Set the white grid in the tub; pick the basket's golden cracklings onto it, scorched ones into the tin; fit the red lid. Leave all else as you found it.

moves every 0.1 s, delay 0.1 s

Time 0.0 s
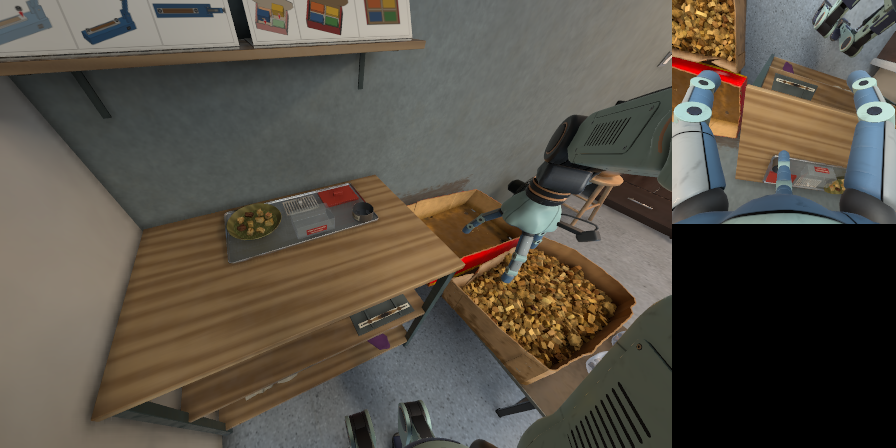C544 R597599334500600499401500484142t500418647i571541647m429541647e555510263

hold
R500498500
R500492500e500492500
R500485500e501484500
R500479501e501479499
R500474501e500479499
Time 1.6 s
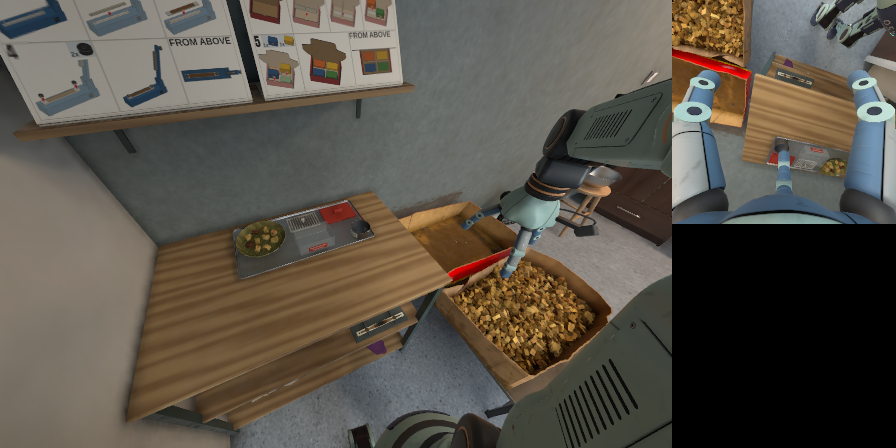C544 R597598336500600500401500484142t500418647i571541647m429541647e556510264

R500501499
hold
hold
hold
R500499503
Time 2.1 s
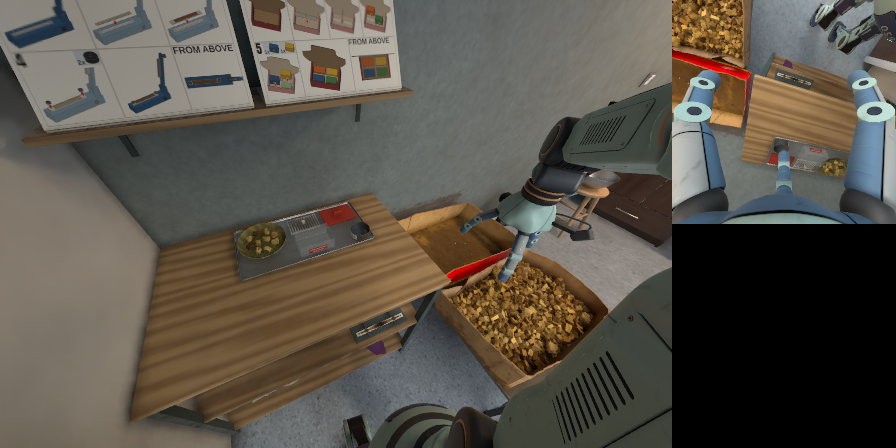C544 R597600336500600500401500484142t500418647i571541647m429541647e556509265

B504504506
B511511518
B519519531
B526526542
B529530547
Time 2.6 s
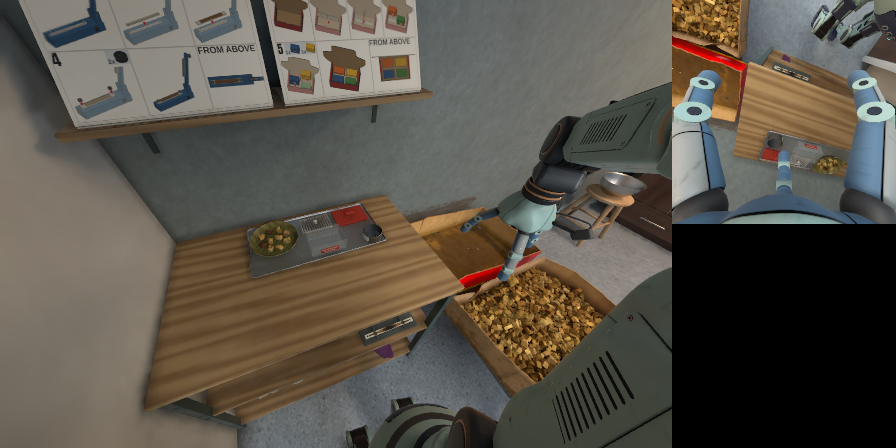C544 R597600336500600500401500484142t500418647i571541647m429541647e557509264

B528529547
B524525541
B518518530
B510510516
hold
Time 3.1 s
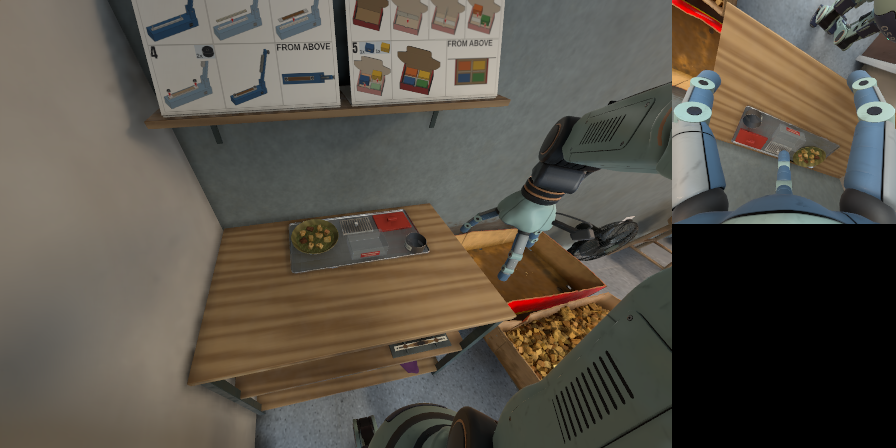C544 R597600336501600499401501484142t500418647i571541647m429541647e558509264

hold
hold
hold
hold
hold
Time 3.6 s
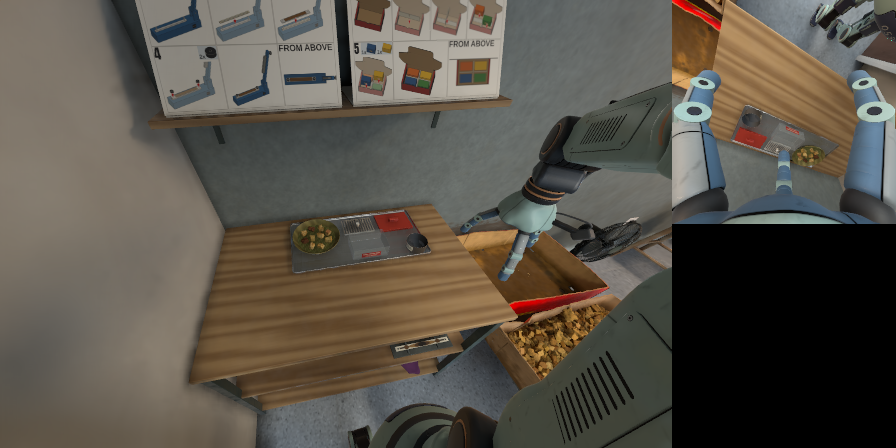C544 R597600336500600500401500484142t500418647i571541647m429541647e556509265

hold
hold
R492507511501501500500t500512500i490494500m510494500
R484515523501503501500
R478522532502504501500t500510499i491495499m509495499
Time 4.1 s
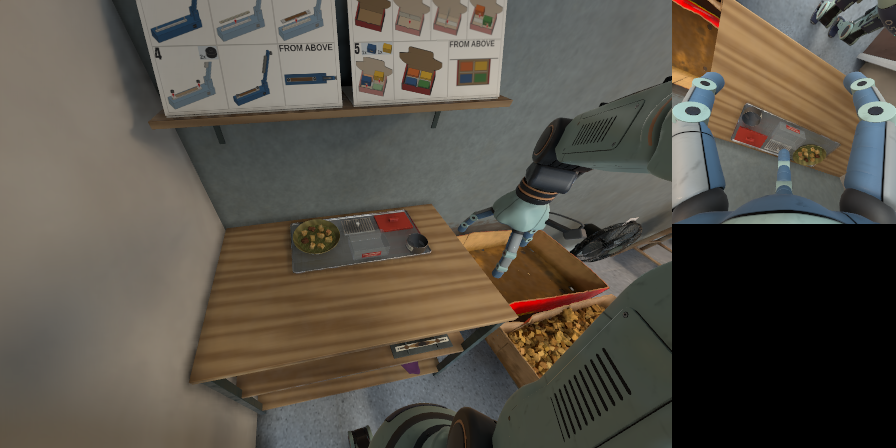C544 R595602339500600500401500486133t500425647i565537647m435537647e556509266

R475525537503504501500t500507499i491495499m509495499
R474525538503505501500t500506500i490495500m510495500
R474525538503505501500t500505500i490494500m510494500
R473526538503505502500t500506500i489494500m511494500
R474526538504506502500t500507500i490494500m510494500
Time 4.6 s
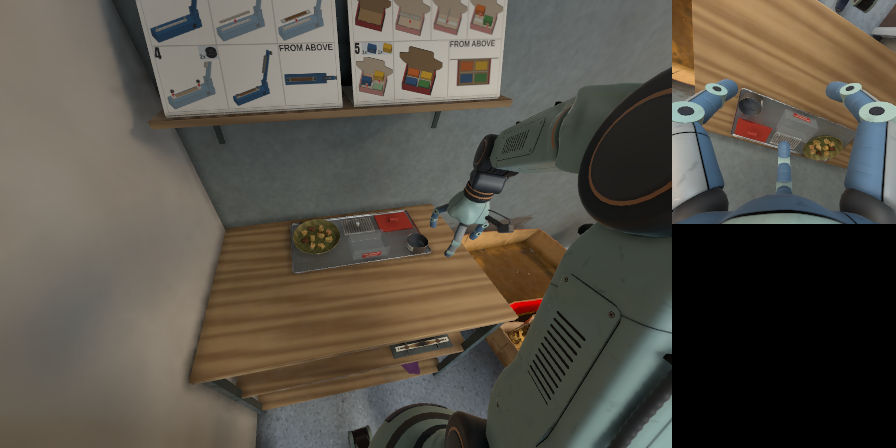C544 R581616359499600504400499494103t500437647i550529647m450529647e558514281

R474525539504506501500t500508500i490494500m510494500
R473525538504506501500t500509500i490494500m510494500
R473526539504506502500t500509500i490494500m510494500
R474526538504506502500t500509500i490494500m510494500
R474526538504507502500t500511500i490494500m510494500
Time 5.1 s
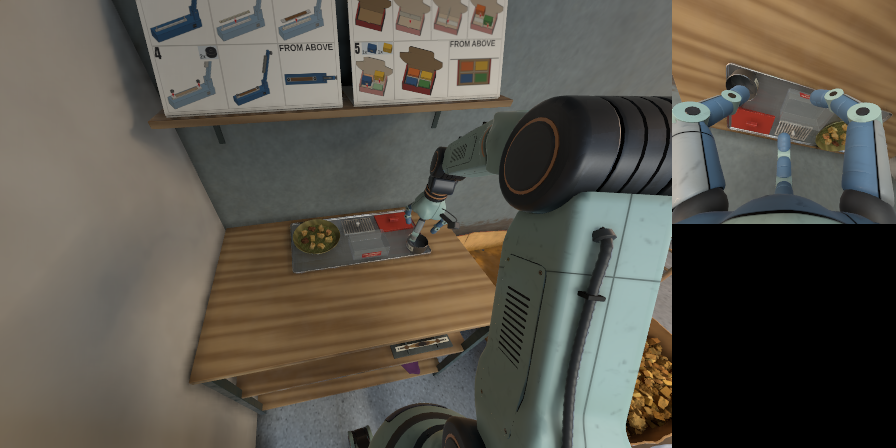C544 R567630381497599510400497506070t500450647i535520647m465520647e557524298

R474526538504506502500t500512500i489494500m511494500
R473526539504506501500t500512500i489494500m511494500
R473526539504506501500t500512500i495497500m505497500
R473525539504506502500t500512500i495497500m505497500
R474526539504506502500t500512500
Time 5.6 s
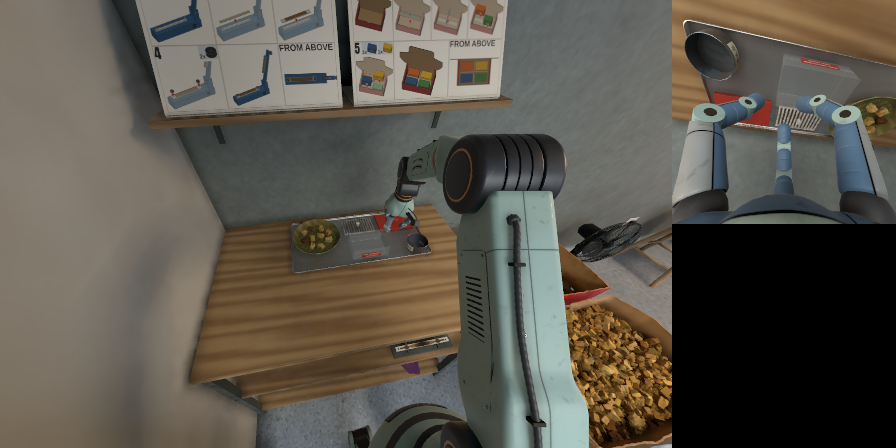C544 R552645402497599516402494517038t500469647i521512647m479512647e552538315

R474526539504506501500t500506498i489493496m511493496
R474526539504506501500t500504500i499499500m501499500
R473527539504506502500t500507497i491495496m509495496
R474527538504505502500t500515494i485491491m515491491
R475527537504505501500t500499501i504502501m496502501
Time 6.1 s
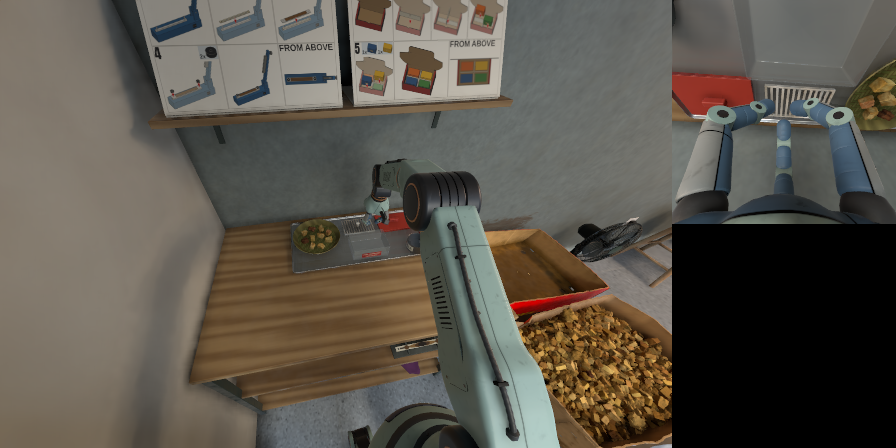C544 R538659423496598522404490528015t500482644i512507644m488507644e545560329

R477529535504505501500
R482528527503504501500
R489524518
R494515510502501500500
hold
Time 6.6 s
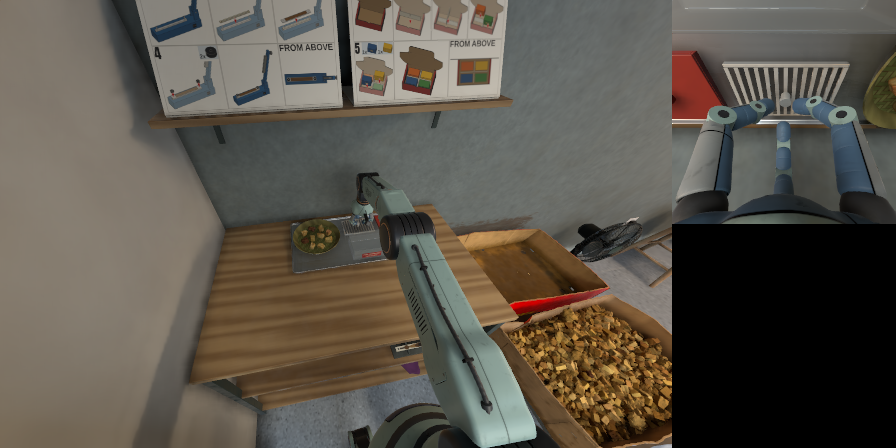C544 R528674438497597526407488534025t500479646i518510646m482510646e539591337

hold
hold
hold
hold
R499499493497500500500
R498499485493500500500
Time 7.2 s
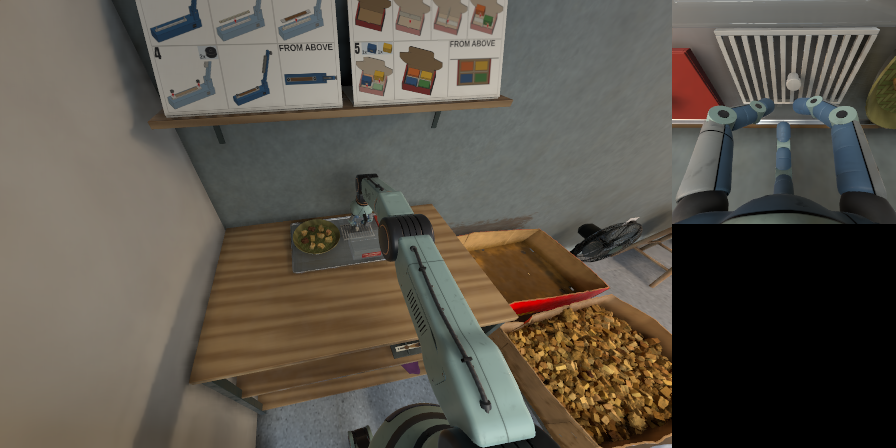C544 R528674438497596527407488534026t500479647i518510646m482510646e539593337

R497498484493500499500
R497498486494500499500
R498499491496500500500
R500500497498500500500
hold
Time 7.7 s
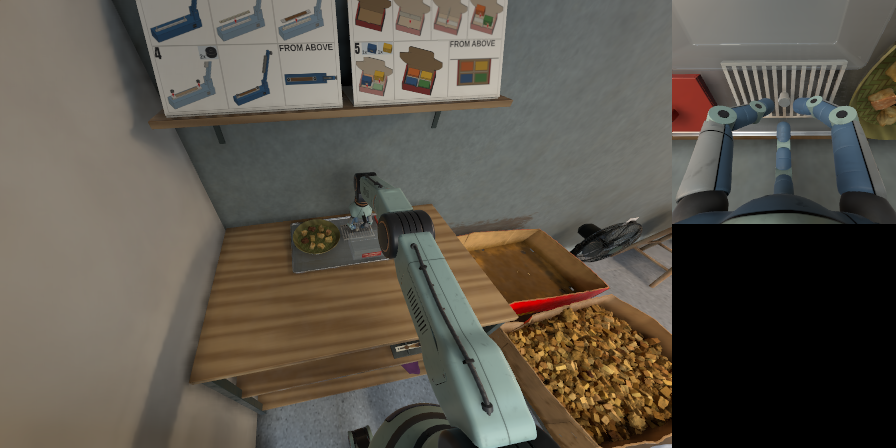C544 R526673431498599517407492535026t500479647i518510646m482510646e538589337

hold
R500507499
R500513499
R500514499
R500510500
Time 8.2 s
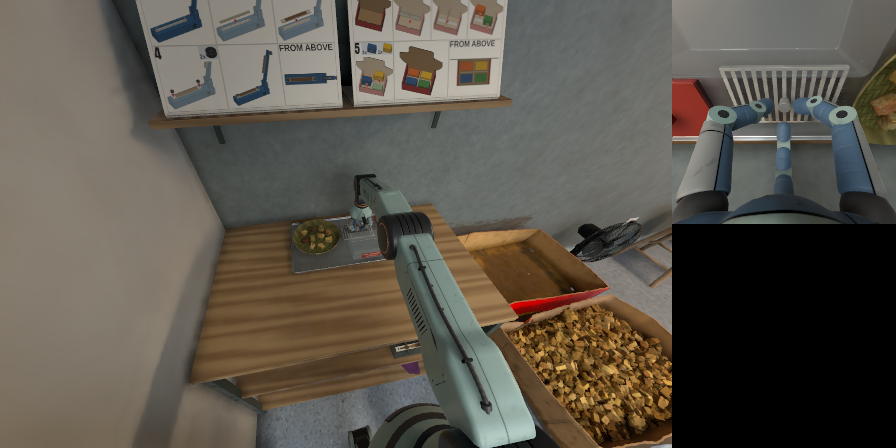C544 R527676431498599516407492535026t500479647i518510646m482510646e538592337

R500505500
R500502500
hold
hold
Rt500505500i497499500m504499500
hold
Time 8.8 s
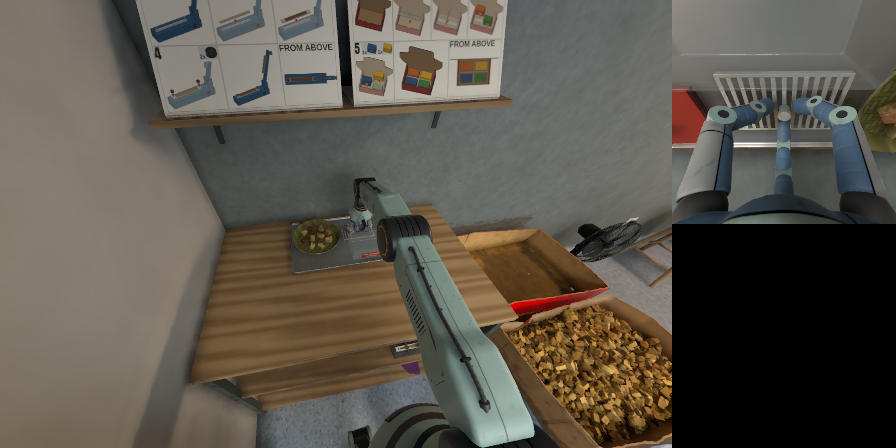C544 R527679431498599516407492535026t500479646i518510646m482510646e538593337

Rt500505500i497499500m504498500
Rt500505500i497498500m503498500
Rt500499500i497498501m503498501
Rt500498500i497498501m504498501
Rt500501500i501500500m500499500
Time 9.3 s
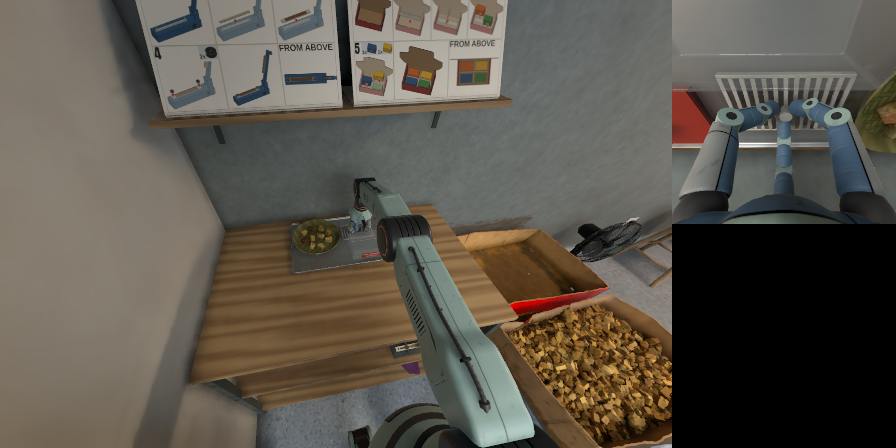C544 R527679431498599516407492535016t500484647i514508647m486508647e538593337

Rt500506498i495498497m505497496
Rt500510496i490495494m510494493
Rt500512495i487493493m513492492
R499495500t500509496i487493493m513493493
R500485500t500504498i491496496m509496496
R501471499
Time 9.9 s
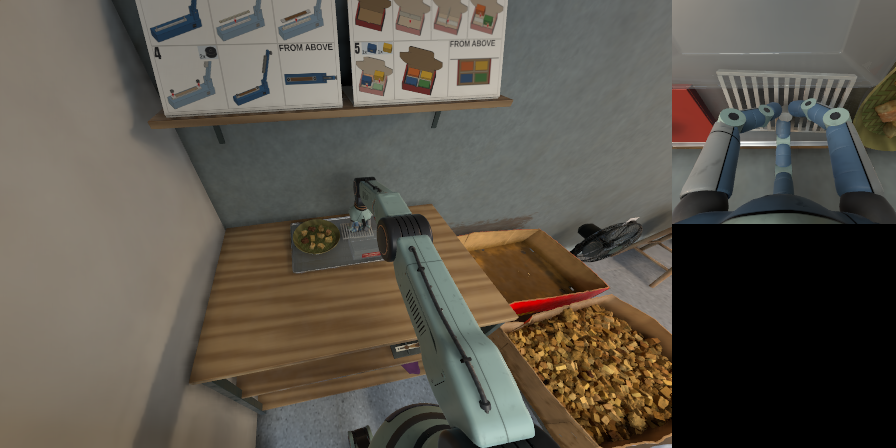C544 R526677430498599516407492535011t500488645i513507646m488506646e538593337

R501457497m509497496
R505456487
R510468472499500500500
R515482460
R518495453
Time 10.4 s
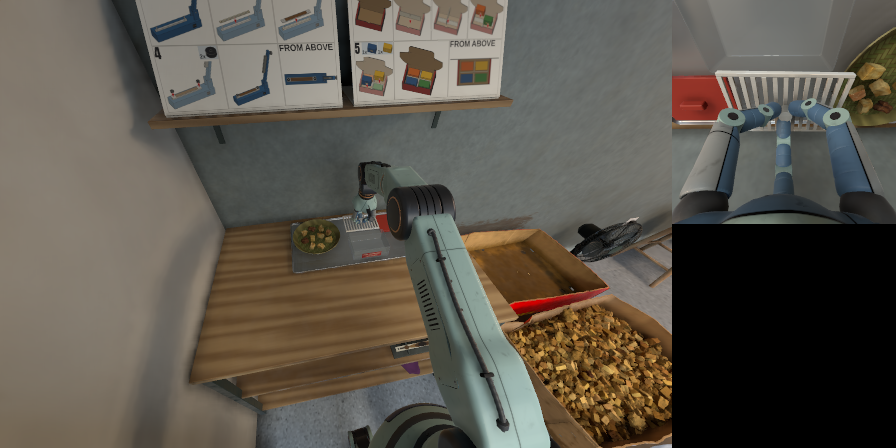C544 R530659422498599516407492535011t500488646i513507646m488506646e540569332

R517505455t500507497i489495494m511496495
R512512466t500505498i490496495m510497496
R507514481t500506497i488495494m511496495
R503509492t500504498i490496496m509497496
Ri490496495
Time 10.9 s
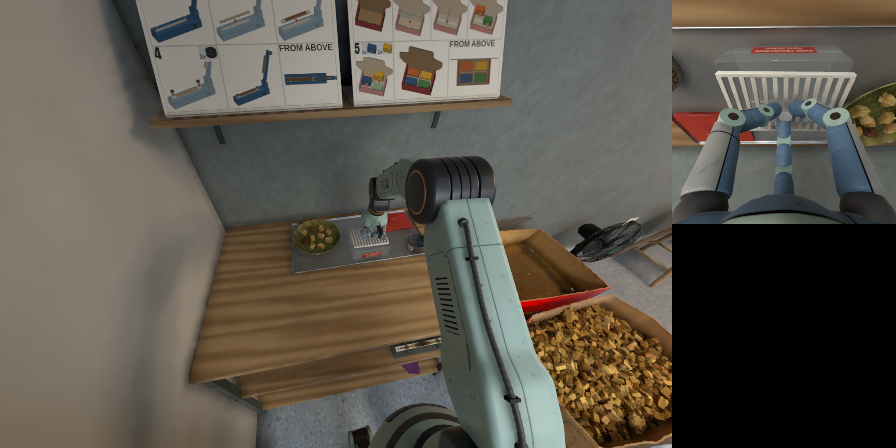C544 R536662404497599516407492535011t500488646i513507646m488507646e543550324

hold
hold
R500502500498499500500
R501505500497498500500
R501512501
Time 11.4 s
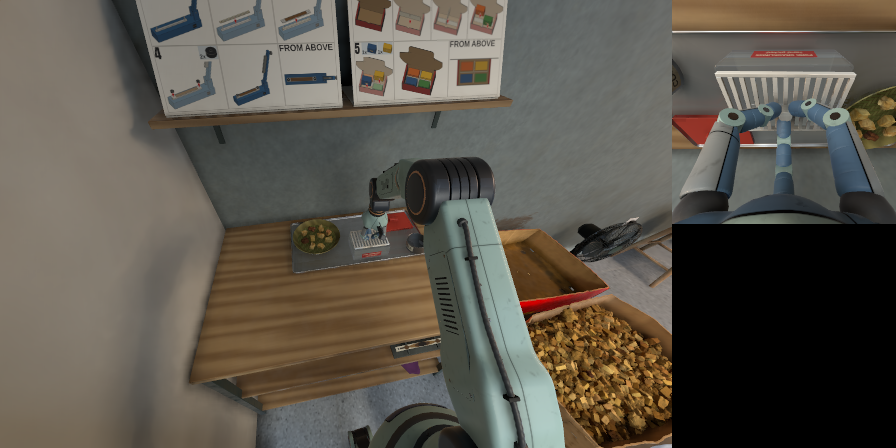C544 R536663404497599514406493534011t500488646i513507646m488507646e543551324

R500518500
R500524500
R500527500
R500523500i490497495m510498495
R500517500
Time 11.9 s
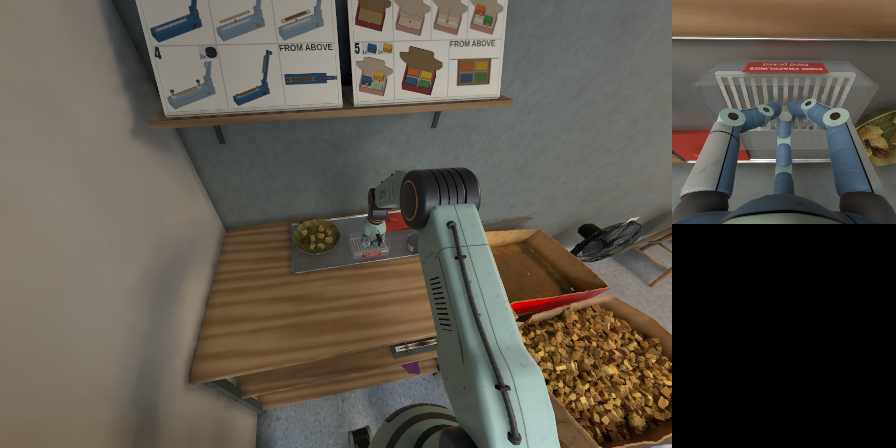C544 R536675404497599513406493533011t500488646i513507646m488507646e543558328

R500509500
hold
hold
R500499500t500503498i492497496m507498497
Rt500501500i497499499m502499499
R500498500t500499500i501501500m499500500
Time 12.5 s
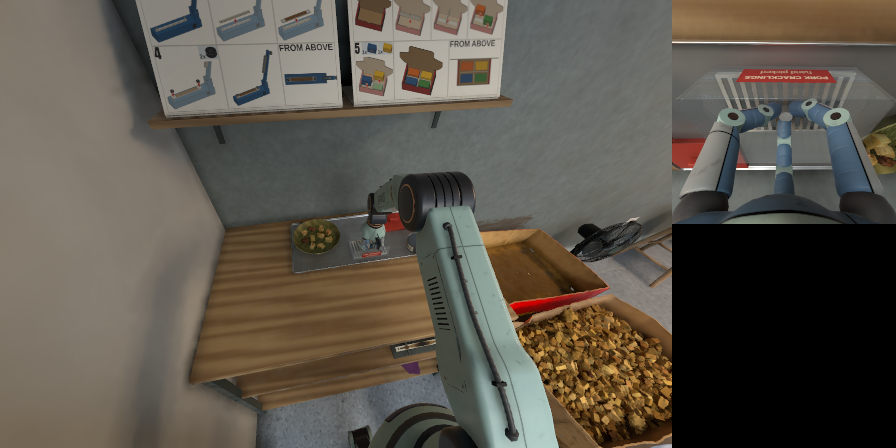C544 R536678404497599513406493533012t500488645i513508646m488507646e543560329

R500494500t500497500i503502500m498502500
R498483500t500495500i504502500m496503500
R494471501t500490500i508504500m493505500
R483465503498497500500i505503500m494503500
R470467506496494499500t500494501
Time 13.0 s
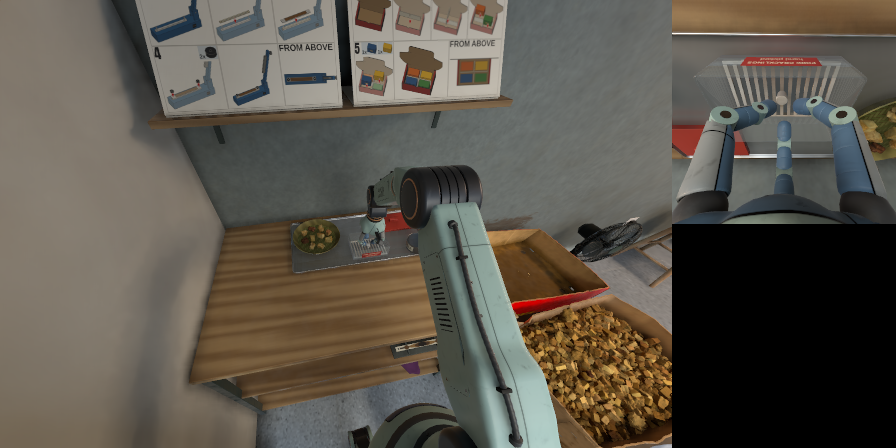C544 R534668405497599513406493533026t500480646i519511646m482511646e542556327

R459480508495493498500
R452497509495492499500
R450509510495492499500m499500501
R454516509496492499500
R466522506497494499500
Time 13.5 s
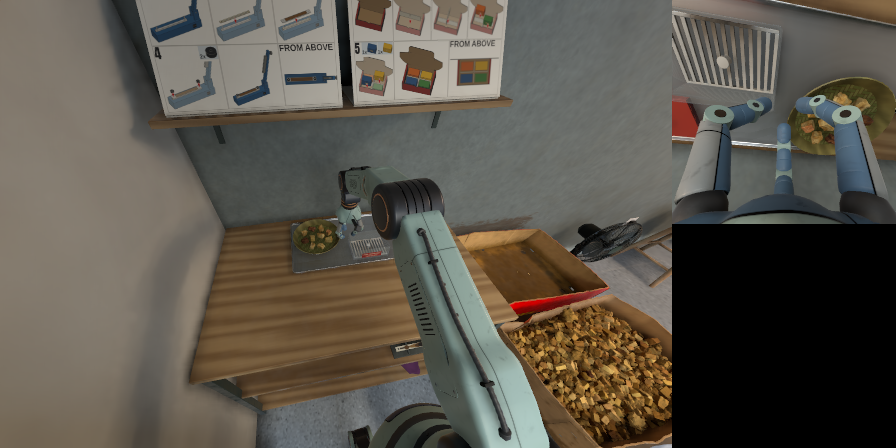C544 R511664409499600503402498519032t500476647i521512646m479512647e531564329

R480523503497496499500
R491515502
hold
hold
hold
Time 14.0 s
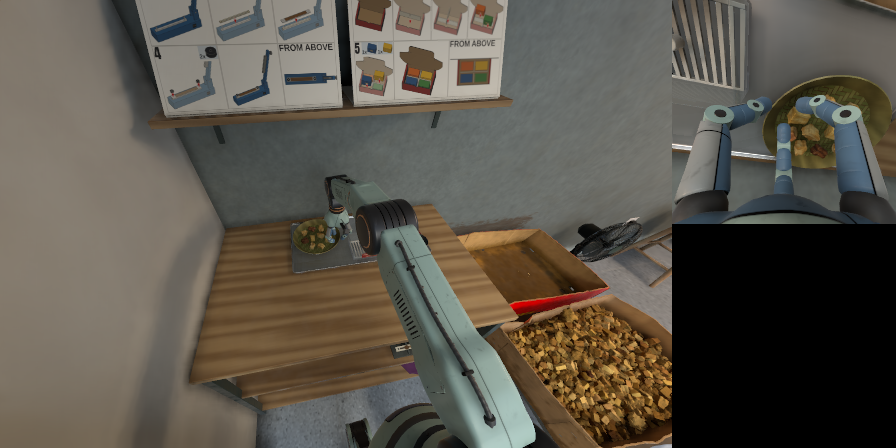C544 R503671411500600500401500514032t500476647i521512646m479512647e525579332

hold
B500505500
B500513500
B500521500
B500526500
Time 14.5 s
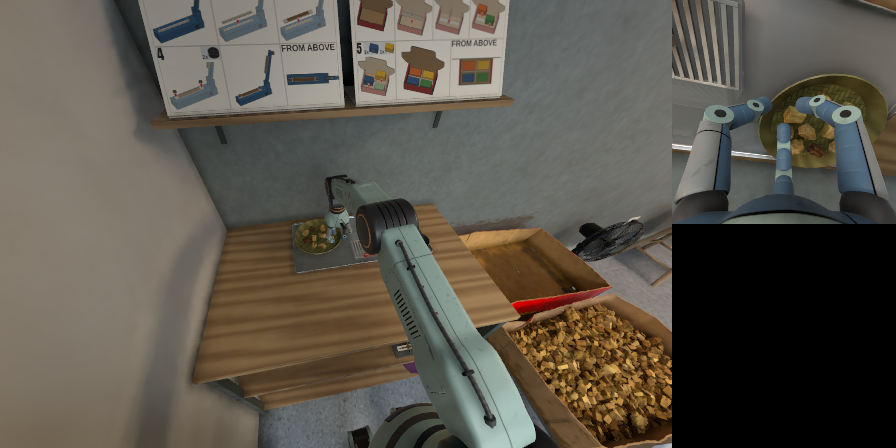C544 R502671411499600500401499514032t500476647i521512646m479512647e525579332

B500527499
B500526499
B500520500
B500512500
R502500500
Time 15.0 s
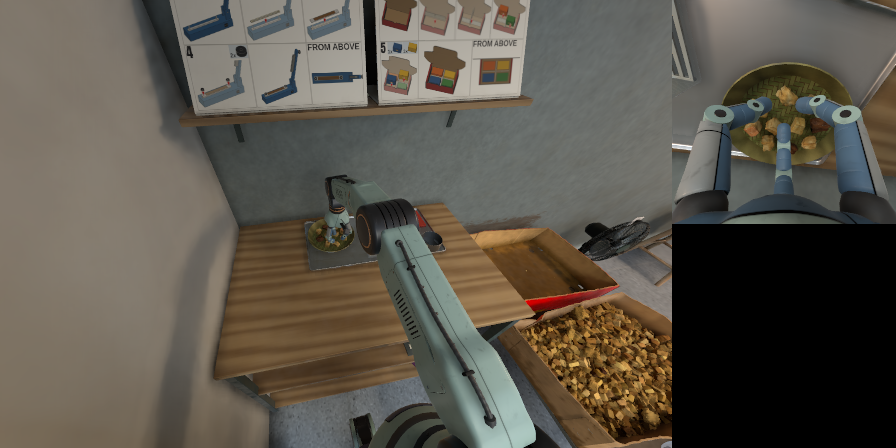C544 R503671411500600500401500514032t500476647i521512646m479512647e527578332

hold
hold
hold
hold
hold
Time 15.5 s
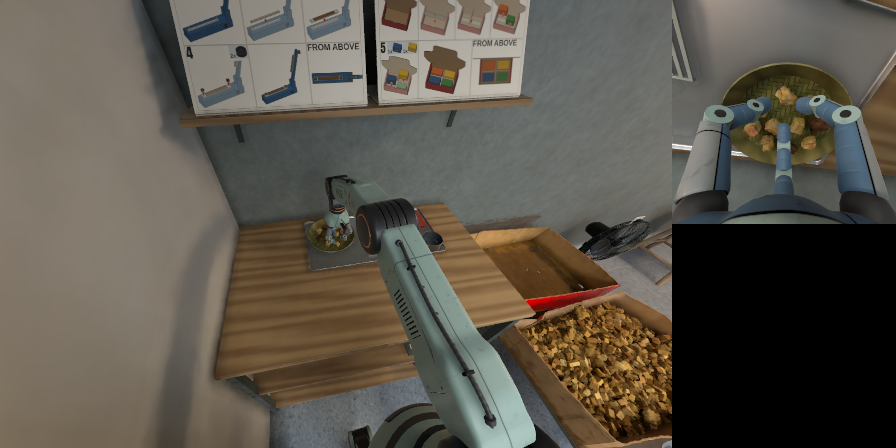C544 R503671411500600500401500514032t500476647i521512646m479512647e525578332

hold
R500510499t500499500i501501501m499501500
R500520498
R501521499t500499500
R501516500i501500500
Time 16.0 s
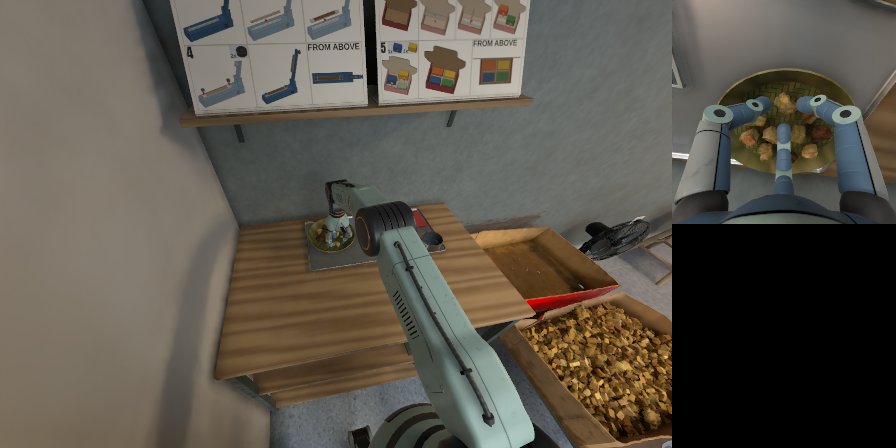C544 R503677410500600500401500514034t500475647i522513647m478513647e525580333

R501509499
hold
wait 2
Rt500505500i495497500m505497500
hold
Rt500505500i495497500m505497500
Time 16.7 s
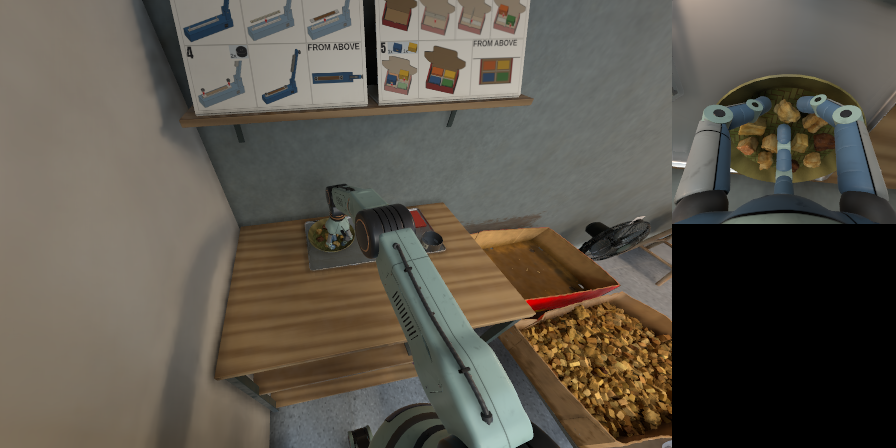C544 R503680410500600500401500514033t500476647i521512647m479512647e525583333

Rt500505500i495497500m505497500
Rt500505500i498499500m501499500
Rt500503499i496498498m505497498
Rt500505497i492495496m509495495
hold
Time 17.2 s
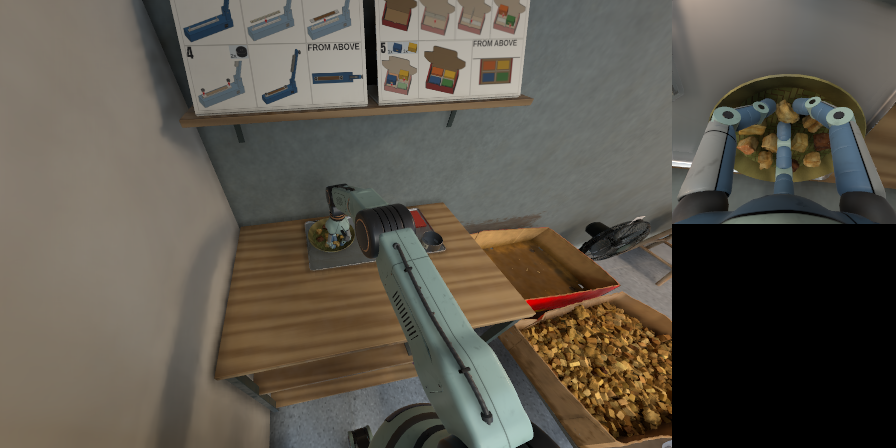C544 R503680410500600500401500514024t500481647i517510647m482510648e525582333

hold
R499499500i493497497m507496497
R499498500
R500497500
R501494500
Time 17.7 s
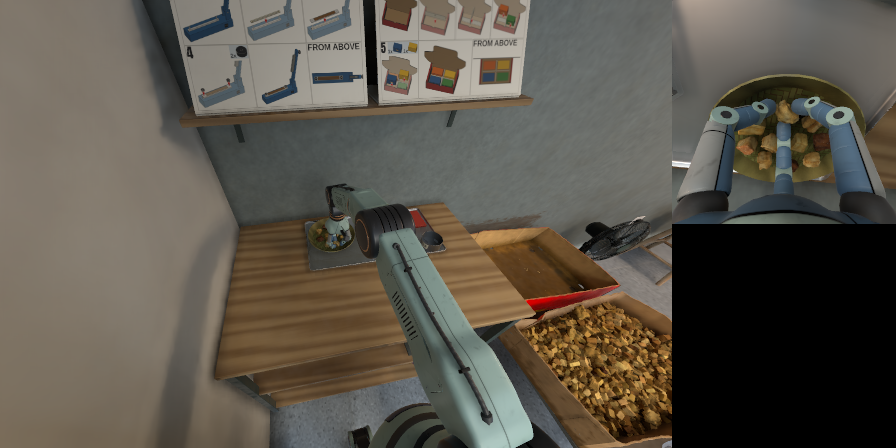C544 R503680410500600500401500514022t500481646i517509647m483509647e525582333

R502490500
R508483500500502499500
R519476499500504497500
R532475498500507495500
R543479498500511494500
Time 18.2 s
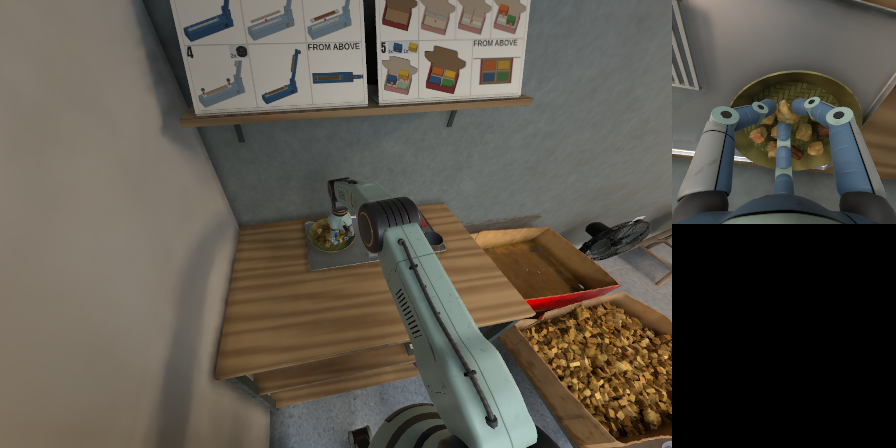C544 R507672410502600500402502517022t500481646i516509647m483509647e527576332

R550484498499513493500
R552490497499514492500
R553493497500514491500
R554494497500514491500
R554494498500514491500
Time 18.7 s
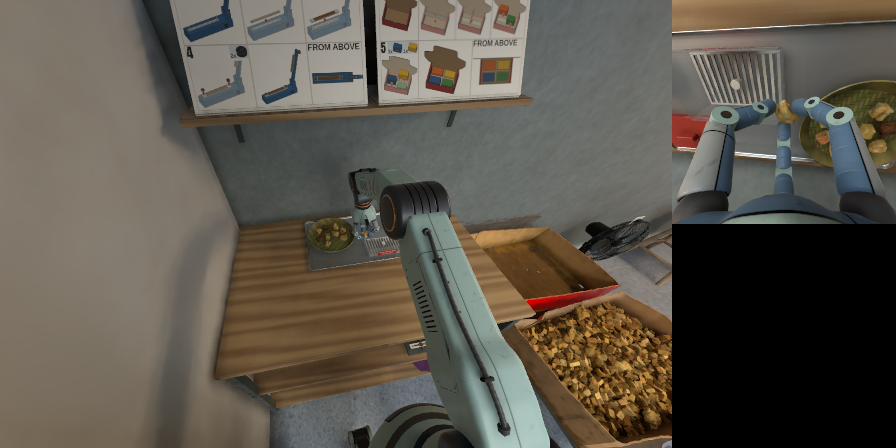C544 R534664408515599498410514540022t500481646i516509647m483509647e537566331

R554496498500514491500
R548500498500512492500
R537506498500509494500
R524507499500506496500
R510503500
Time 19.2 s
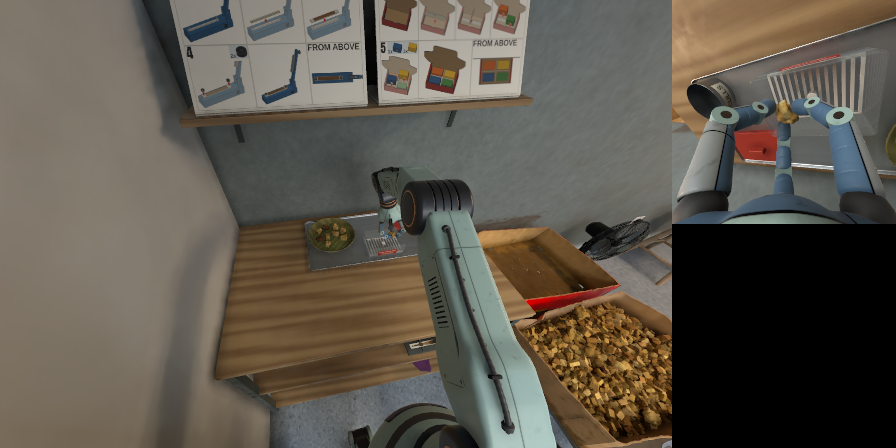C544 R561663406528596493424526560022t500481646i516509647m483509647e546566332

hold
hold
hold
R500516499
R500531499
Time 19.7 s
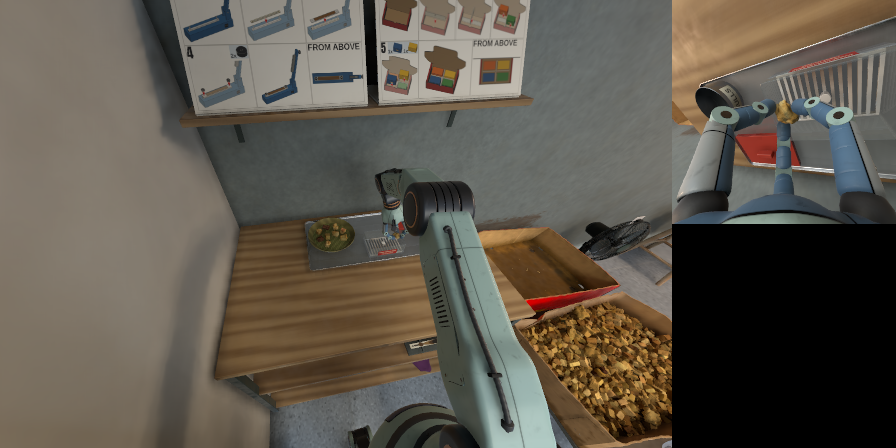C544 R564664406529595493426527561022t500481646i516509647m483509647e547567332

R500532499
R500523499
R500513499500500500500
R500505500
hold
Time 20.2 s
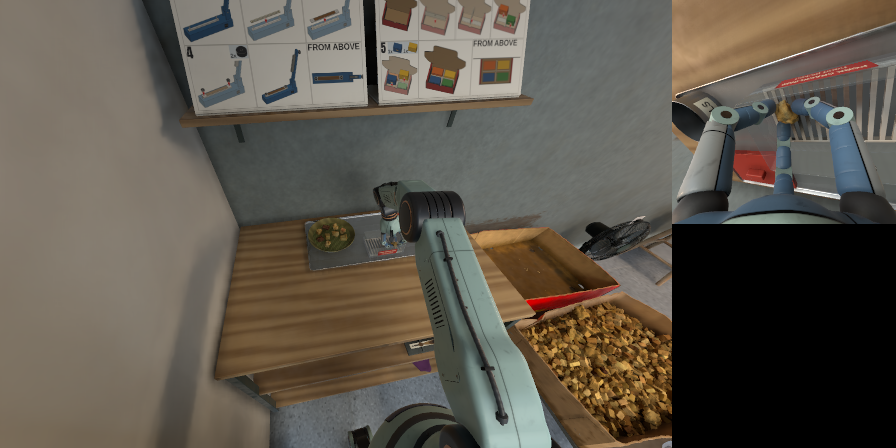C544 R564677406529595492426528561022t500481646i516509647m483509647e547574335

hold
R500499500t500504499i495498498m506498498
R500498500t500501499i498499499m502499499
R500498500t500499500i501501500m499500500
R499495500t500497500i503502500m497501500
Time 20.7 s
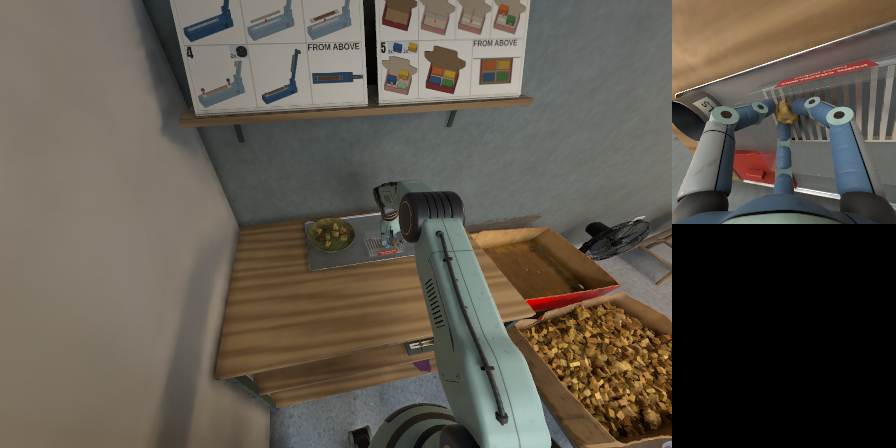C544 R564677406529595492426527561023t500480647i517509647m482510647e547574335

R496484500t500497500
R491474500500501501500i502501500m498501500
R478472501501503503500m499501500
R464474502501506504500
R456484502502507505500
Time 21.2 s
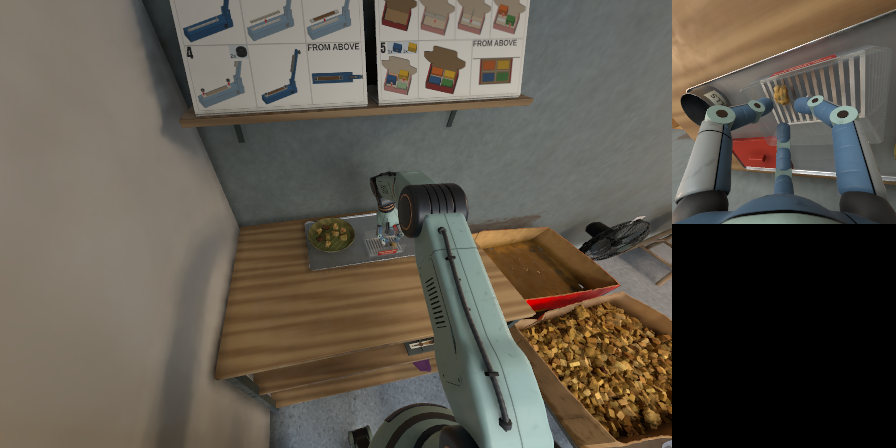C544 R556666406526596493427525564030t500477647i520511647m480511647e545569333

R452493502502508505500
R450499502502509506500
R450503502503509506500
R451503502503509506500
R451503502503509507500
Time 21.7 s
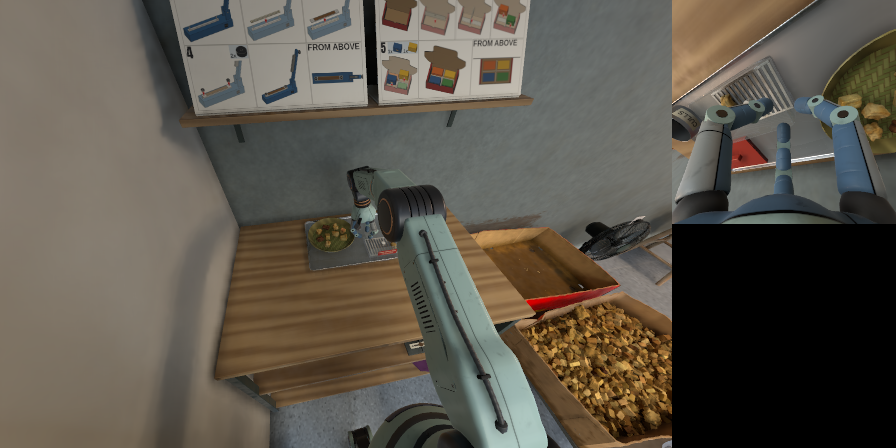C544 R529663408516599494437515576030t500477647i520511647m480511647e535569332

R450505502503509507500
R451506502503508506500
R452509502503508506500
R454513502503508506500
R466517501502506505500
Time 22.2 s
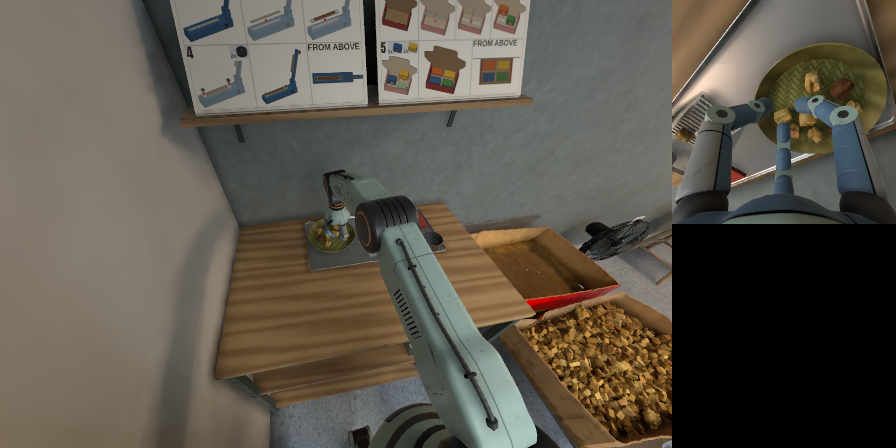C544 R502667409504600498449504586030t500477647i520511647m480511647e525576331

R480518501501504503500
R491512501501502502500
R498505500
hold
hold
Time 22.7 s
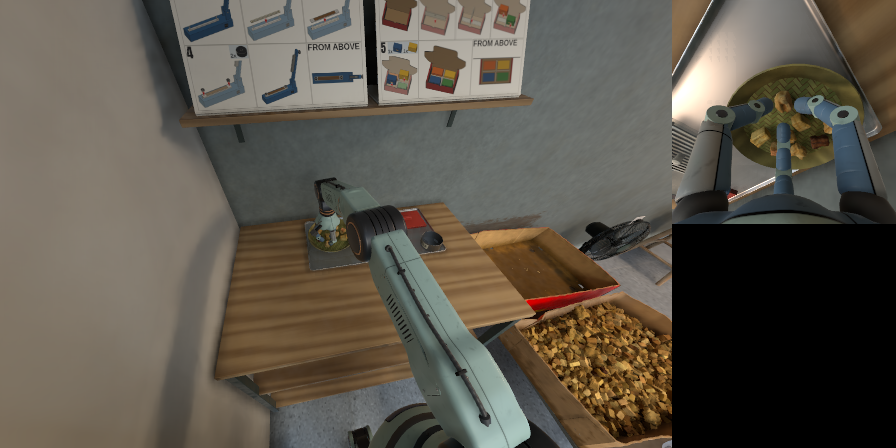C544 R494673409500600500454500589030t500477647i520511647m480511647e520583332

R501507500498500501500t500498500i501501500m499501500
R501514500496500501500
R500515500495500501500t500499500
R500512500496500501500
hold
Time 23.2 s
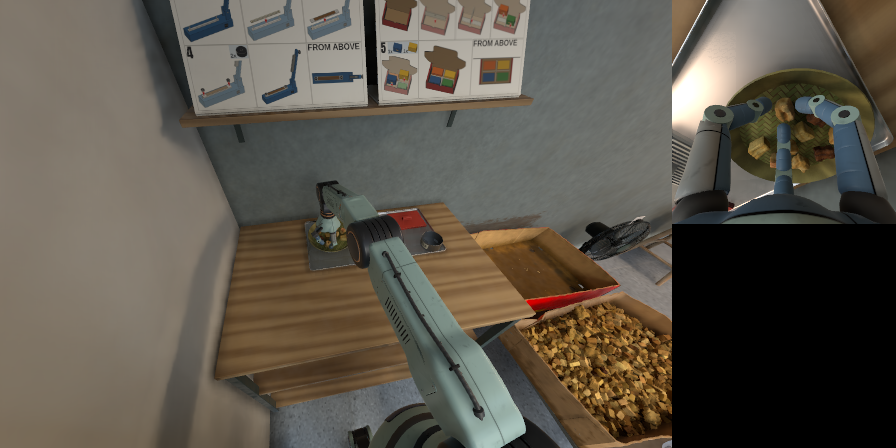C544 R494679409498600494454504588032t500476647i521512647m479512647e521591333

R500502500
hold
hold
Rt500505500i495497500m505498500
hold
R500500499t500505500i495497500m505497500
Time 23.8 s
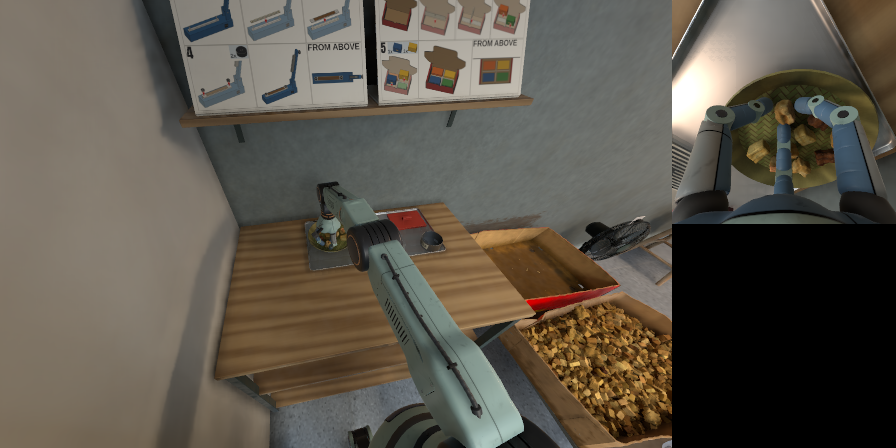C544 R494679409498600493454505588028t500478647i519511647m481511647e521594334

Rt500505500i495497500m505497500
Rt500501499i498499499m502499499
Rt500504498i493496497m506497497
Ri493496496
Rt500503499i495497497m504498498
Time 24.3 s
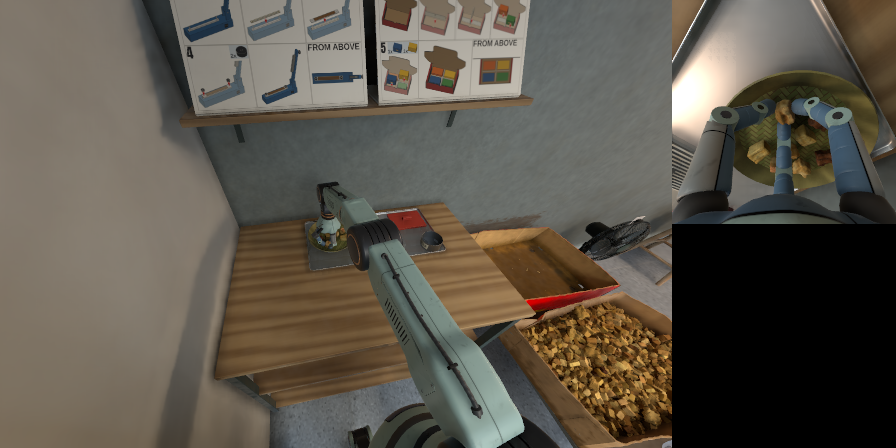C544 R494679409498600493454505588021t500481646i516509647m484509646e521594333

Ri495497497
Rm504499498
hold
hold
hold
